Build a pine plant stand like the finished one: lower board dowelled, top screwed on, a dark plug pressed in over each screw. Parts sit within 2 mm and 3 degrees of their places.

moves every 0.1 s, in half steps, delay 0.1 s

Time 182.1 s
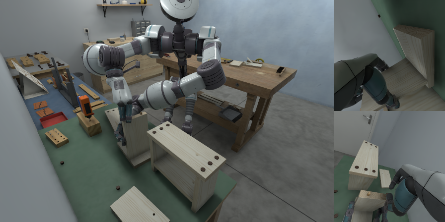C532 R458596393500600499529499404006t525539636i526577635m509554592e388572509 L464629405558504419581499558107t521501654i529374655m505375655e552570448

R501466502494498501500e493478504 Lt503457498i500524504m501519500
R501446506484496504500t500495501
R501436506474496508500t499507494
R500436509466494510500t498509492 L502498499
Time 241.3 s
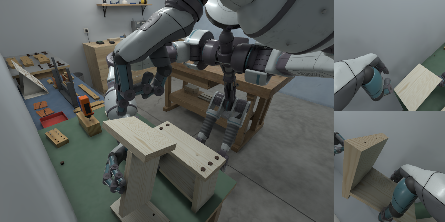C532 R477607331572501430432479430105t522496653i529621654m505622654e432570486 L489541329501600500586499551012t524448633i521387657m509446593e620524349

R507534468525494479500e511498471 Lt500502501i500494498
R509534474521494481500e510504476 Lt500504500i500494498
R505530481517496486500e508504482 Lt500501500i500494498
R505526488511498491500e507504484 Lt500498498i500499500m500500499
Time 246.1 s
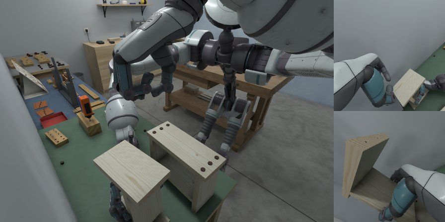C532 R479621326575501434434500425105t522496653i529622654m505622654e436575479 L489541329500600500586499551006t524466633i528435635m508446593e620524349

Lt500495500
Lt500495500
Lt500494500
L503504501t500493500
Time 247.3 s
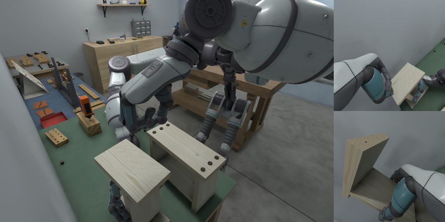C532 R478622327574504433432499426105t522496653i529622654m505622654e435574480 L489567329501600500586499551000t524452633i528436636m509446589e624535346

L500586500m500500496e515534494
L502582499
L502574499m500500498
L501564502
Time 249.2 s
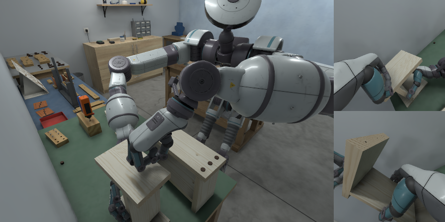C532 R478623327573504432432499427105t522496653i529622654m505622654e435575480 L489590329501600500586499551000t524452633i528436635m509446586e627546345

hold
R500504500e502496495
Li500501499
hold
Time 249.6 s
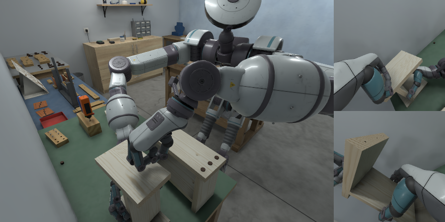C532 R478623327573504432432499427105t522496653i530622654m506622654e435575480 L489590329501600500586500551000t524452633i528436635m509446586e627546345

hold
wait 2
R500502500 L502506499
Rt502549497 L502510499e500498500
R500504500 L502518499e500500500
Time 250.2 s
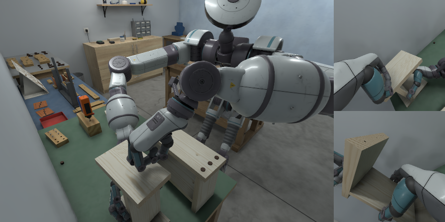C532 R478624327573504432432499427105t523496653i530622654m506622654e435575480 L490591329501600500586499551000t524452633i528435635m509446586e627547345

R500506500 L500522500
R500508500 L500524500
R500510500 L502526499
L499522498
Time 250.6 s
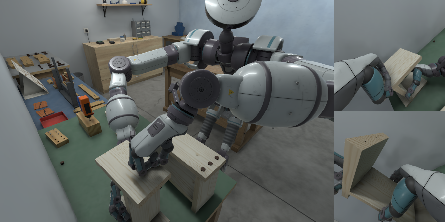C532 R478624327573504432432498427105t523496653i530622654m506622654e435575479 L490595329500600500586500551000t524452633i528436634m509446586e628548345

R499510498 L499528498t501494498i501505499
L499536498t502485493i502512494
R499508498 L501540497t504478487i504519488m500499498
L501544497t504478487i504520487m500500496
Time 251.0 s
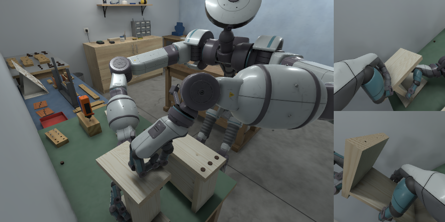C532 R478625327573504432432498427105t522497653i530622654m506623654e436576479 L490596329499600500586501551000t524450631i529437633m509446585e628549344

L499544498i503519488
L501540497m500500496
L501532497
L501518497m500499498e496494500
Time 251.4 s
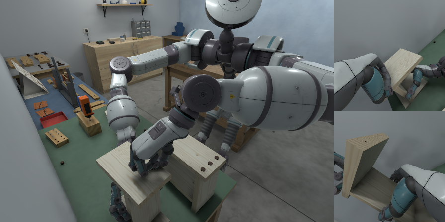C532 R479625327573504432432499427105t522497653i530622654m506623655e436576479 L490596329498600500586501551000t524450631i529437633m509445580e628550344

L498502497
L492490491m500499499
L482482480
L470482467t504478487i504519487
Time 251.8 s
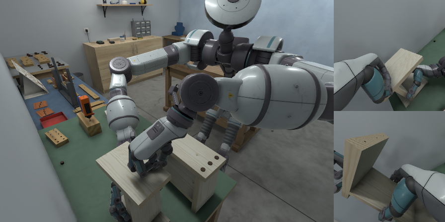C532 R478625327573504432432499427105t522496653i530622654m506623655e436576480 L488594327500600500586500551000t524450632i529437634m509444579e626548345

L461490460
L460500458e457498501
L464506461t504480488i504517488e460496502
L475512473t504481489i504517489
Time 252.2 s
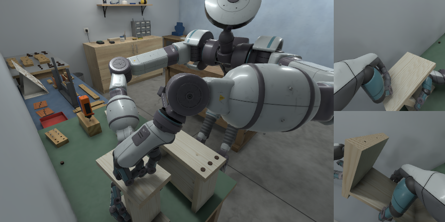C532 R478625327573504432432499427105t522496653i530622654m506623655e435576480 L481594319501600501586499551000t523450632i528437634m509444579e617548345

R499502498 L487516485t503484490i503514490m500499497
L496524493t503488492i503510493
L499526498t502492494i502507495m500499497
L500528500t502495496i502504497m500499497
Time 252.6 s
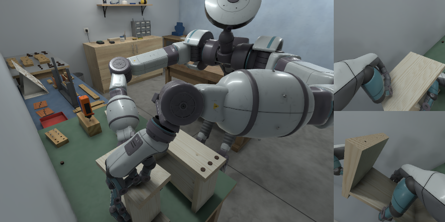C532 R478625327573504432432499427105t522497653i530622654m506623655e435576479 L479596317500600500586500551000t523450632i528437633m509443576e615549345

L500536500t501500499i501499500m500499497
L500538500t502491496i501507497m500501502
L500542500t503483492i502515493m500501505
Lt504479490i502518491
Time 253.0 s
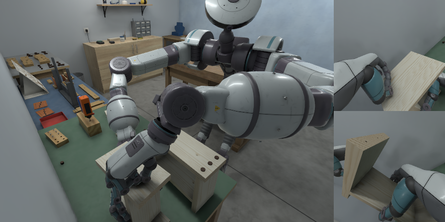C532 R478625327573504432432499427105t522497653i530622654m506623654e436576479 L479597317499600500586501551000t523451630i530437631m509444578e616550345

hold
Li504518489
hold
Lt506478489i504518489
hold
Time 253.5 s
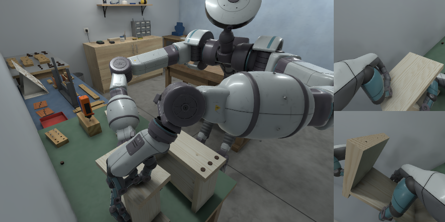C532 R478625327573504432432499427105t522497653i529623654m506623654e436576479 L479596318498600500586502551000t522451630i529438632m509444579e616551345

hold
L502536495t505485494i502511494m500501503
L502528495t503499500i499497500m500502509
L500512496t502509503i498487503m500500509
L500490496t502510503i498486503m500501510e489484501
L501466497t501510503i497486504e492474502
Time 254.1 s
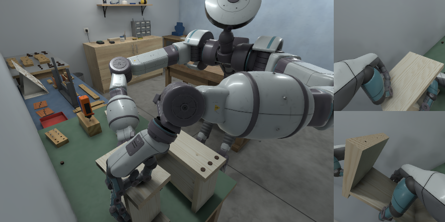C532 R478625327573504432432499427105t522497653i530622654m506623654e435576479 L479596317500600500586500551000t524456632i527428634m509445589e616550345

L505444502t500506502i498492503e499468503
L524438510499498498500t500502501i499498501
L545436514i500501500
R499496498 L572450521500498500500
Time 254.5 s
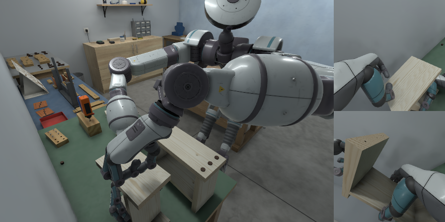C532 R478625327573504432432499427105t522497653i530622654m506623654e435576479 L483584319501600500585500552008t524462634i526421636m509446593e619544345

R499488498 L593460530500498500500t500499499e590486500
R501472497e498494501 L608474533502496499500e604488505
R502456492503500501500e497468499 L613478537502496499500e607492511
R504446482510500501500e499446489 L615486541e609500514
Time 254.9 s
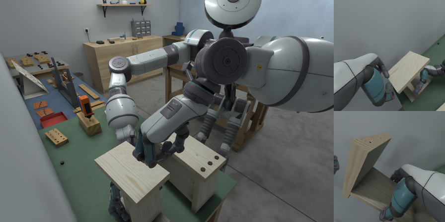C532 R478620326573505432432500427105t520497653i529622654m505623655e435574480 L506577326500600499584500554007t524461633i526422636m509446593e640542346

R500440472518500504500e501424481 L615488541502498499500e608504517
R490436478525498507500e500406488 L616492538502496499500e608508524
R473434497527496512500e498392504 L616492538e606510529
R453434527526492517500t506547498m500483500e485412538 L614492539502498499500e605510535
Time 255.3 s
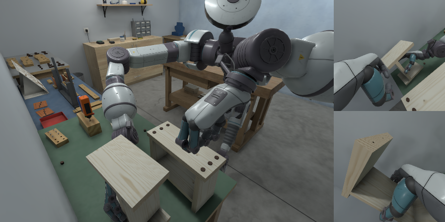C532 R476610322573517434432509427105t520497653i529622654m505623655e435556478 L527575332500600499583501556007t524461633i526422636m509446593e662543351

R444438550523488524500e470466572 L613494542502496499500
R437446568519484526500e460534596 L610494541
R440450573515480526500e464566599 L609494537502498496500
R431458578512480530500e471562595 L608492536502498496500
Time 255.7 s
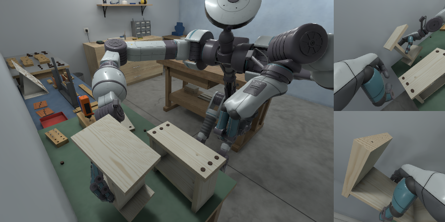C532 R466600334575537446439509421105t521497653i529622654m505623655e428557494 L549574341500600499582501558007t524461633i526422636m509446593e684546360

R429456582509478532500e478536579 L607492534502496499500
R443464583508476530500e485514566 L594490532
R447466581505476529500e488502560 L579492526502498499500
R447472581505476529500e490496556 L556494519
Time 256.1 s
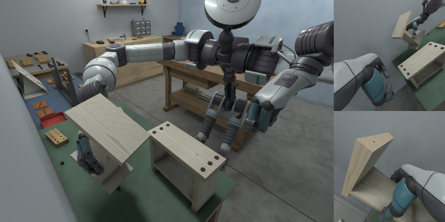C532 R452593353572558461452501412105t521497653i529622654m505623655e425561510 L570572347499600499580501559007t524461633i526422636m509446593e700550371

R445478582505476529500e492490555 L534496511
R443482583506478531500e493486557 L515498506
R446484583506478531500e495486556
R450490586506478531500e496488553
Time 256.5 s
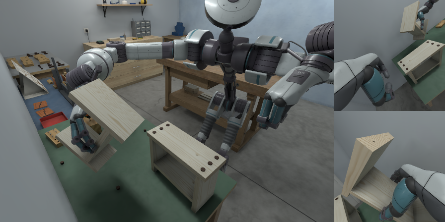C532 R442591369564572473464497407105t521497653i529622654m505623655e423559521 L573571348500600500581500559007t524461633i526422636m509446593e704551374

R453490587503478530500e498486557
R453498587503478530500e498488554
R454502586504478532500e501490559
R457514586504480532500e501494555
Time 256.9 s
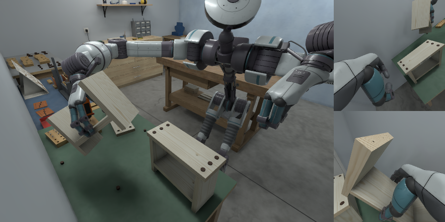C532 R432592387550585484480493402105t522497653i529622654m505623655e423557533 L573571348500600500581500559007t524461633i526422636m509446593e704551374

R460518584504480532500e503496558
R463532585504480532500e505500562
R467534581503480533500e507500561
R473548578504480532500e507504553
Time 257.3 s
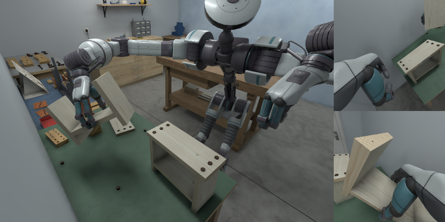C532 R423600407529596492497493400105t523497653i529622654m505623655e424557546 L573571348500600500581500559007t524461633i526422636m509446593e704551374

R480558571504480532500e508508551
R488564560503482530500t502548497e509510548
R495574551503482530500e509512543
R500576541504484528500e507512533
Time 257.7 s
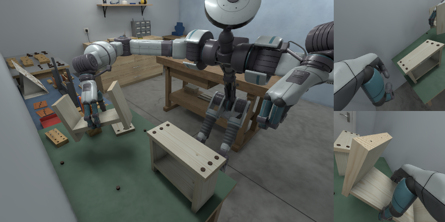C532 R420612418511599496509495401105t523497653i529622654m505623655e426560556 L573571348500600500581500559007t524461633i526422636m509446593e704551374

R507576533504486523500e506514527
R507570521501490518500e504516516
R508566514500494512500e503516510
R504550507499496507500e501510502
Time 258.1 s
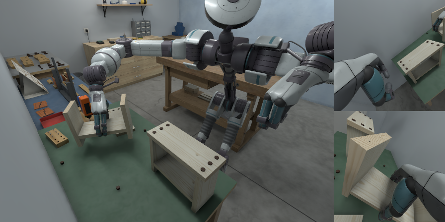C532 R421630423497600498517499402105t523497653i529622654m505623655e427563560 L573571348500600500581500559007t524461633i526422636m509446593e704551374

R503542505t500548497i501467501e500510500
R503526501e500508500
R503514501e500502500
R501504502
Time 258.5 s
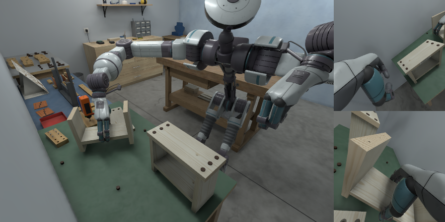C532 R421635423496600498518499402105t521497653i530622654m506623655e426564560 L573571348500600500581500559007t524461633i526422636m509446593e704551374

R501500502
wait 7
Rt503548497
R502496499
R503500501501502502500
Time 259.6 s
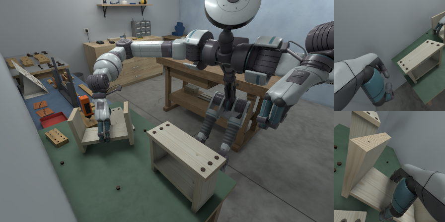C532 R421636423496600498518499402105t522497653i530622654m506623655e426564560 L573571348500600500581500559007t524461633i526422636m509446593e704551374

R504506500499504503500
R509512500498504505500
R510516501498504505500
R507516501500504504500
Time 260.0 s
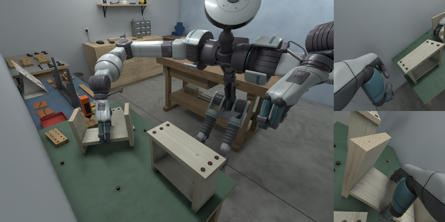C532 R423639423494600498516499401105t522497653i530622654m506623655e427565560 L573571348500600500581500559007t524461633i526422636m509446593e704551374

R503514501499502503500
R502510499
R503506501
hold
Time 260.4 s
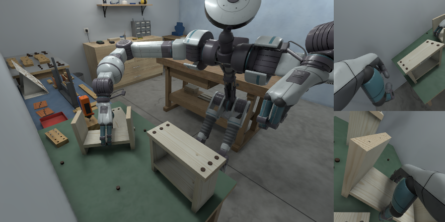C532 R423642423492600498515499401105t522497653i530622654m506623655e427566560 L573571348500600500581500559007t524461633i526422636m509446593e704551374

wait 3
R500498500t501529501i499480502m500490500
Rt500505501i500497501m500498500
R500496500t500499500i500501500m500501500
R501494502
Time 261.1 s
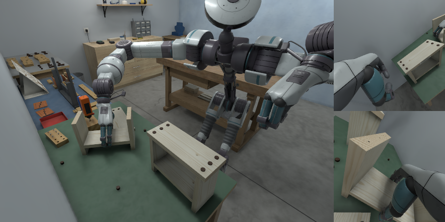C532 R423642423492600498515499401109t522494653i530623654m506624655e427566559 L573571348500600500581500559007t524461633i526422636m509446593e704551374

R501494502t500501500i500501500m500501500
R499496503t500501500m500501500
Rt500497500i500503500m500504500
R500498500t500492499m500506500
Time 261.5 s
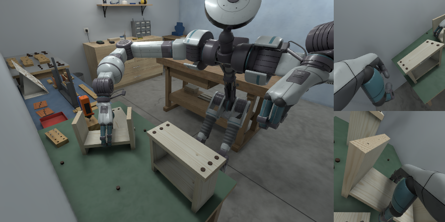C532 R423641423492600498515499401112t522493653i530626654m506626655e427566560 L573571348500600500581500559007t524461633i526422636m509446593e704551374

Rt500492499i500505499
Ri500503500m500502500
Rt500499500
hold
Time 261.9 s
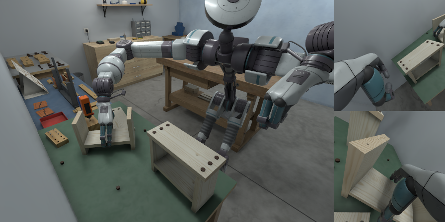C532 R423641423492600498515499401119t522485651i530631653m506630655e427566560 L573571348500600500581500559007t524461633i526422636m509446593e704551374

Rt500501500
Rt500502501i499498501m500498500
R500494500
R500484500m500499500
R500464500
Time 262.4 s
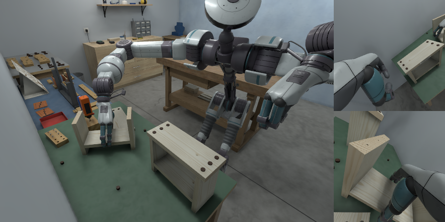C532 R423640423492600498515499401119t522487652i529627655m506629655e427566560 L573571348500600500581500559007t524461633i526422636m509446593e704551374

R500448500
R498428501e501478506
R500416500e500470504
R499404498
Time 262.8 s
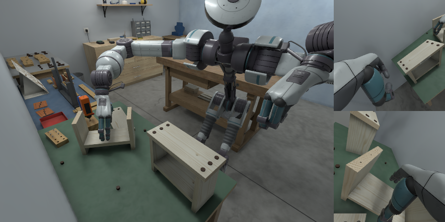C532 R423626423492600497515499401119t522487652i529626655m506629655e427561562 L573571348500600500581500559007t524461633i526422636m509446593e704551374

R500404500
R498402501
R500408504502504499500
R499418514502510499500
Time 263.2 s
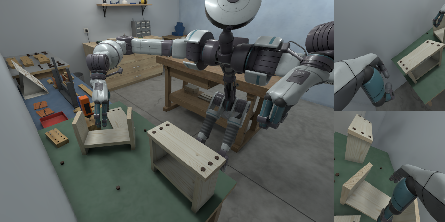C532 R423607424492600498514499401119t522487652i529626655m506629655e427557562 L573571348500600500581500559007t524461633i526422636m509446593e704552374

R501436530500518500500e510476529
R499466551499528498500
R497494568499536498500
R496524578501540497500
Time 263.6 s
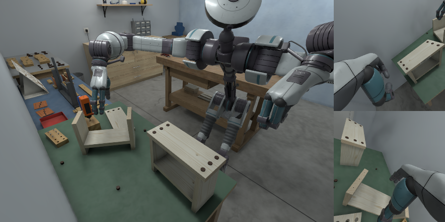C532 R423599433493600499496498400119t522487652i529626655m506629655e430555572 L573571348500600500581500559007t524461633i526422636m509446593e704551374

R496534578499542498500
R495542576499542498500
R496546574499540498500
R497550571499540498500
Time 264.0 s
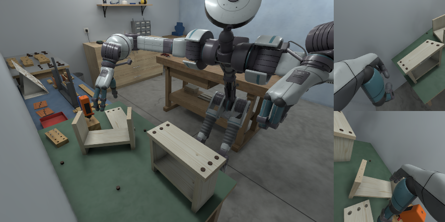C532 R422607449495600500467498406119t522487652i529626655m506629655e437557587 L573571348500600500581500559007t524461633i526422636m509446593e704551374

R498552570499540498500
R499554567499540498500
R498556565501540497500
R499560563501540497500
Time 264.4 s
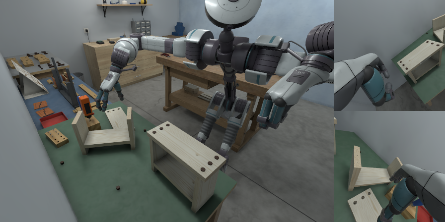C532 R422618463497600500442498419119t522487652i529626655m506629655e444559599 L573571348500600500581500559007t524461633i526422636m509446593e704551374

R497560559499540498500
R498562554500538500500
R499560547500536500500e516508516
R499554535500530500500e508508507
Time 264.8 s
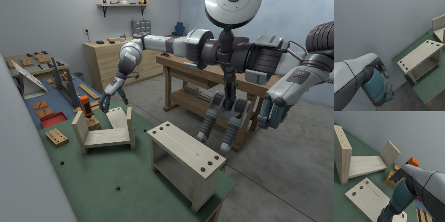C532 R422630474498600500422499438119t522487652i529626655m506629655e449560605 L573571348500600500581500559007t524461633i526422636m509446593e704551374

R499550523499524498500e502508499
R498546513500516500500
R499550507502510499500
R498544501502506499500
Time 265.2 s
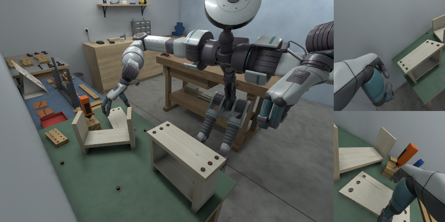C532 R422642478499600500414500449119t522487652i529626655m506629655e448561604 L573571348500600500581500559007t524461633i526422636m509446593e704552374

R500538500
R500522500
hold
R500500500
